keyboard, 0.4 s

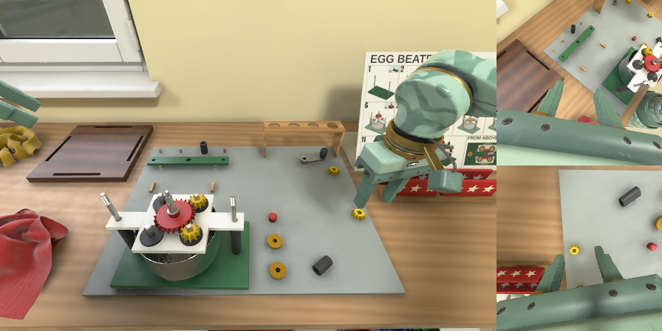R 235 333 281, -1 100 2, -97 -1 -24, 50. L -366 191 348, 53 79 30, 48 0 -87, 50. Base. Head 0 42. Camera 1280, 0 67 74, 100 0 0

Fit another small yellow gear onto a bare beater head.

R> d10 f48 w27 k1 e4
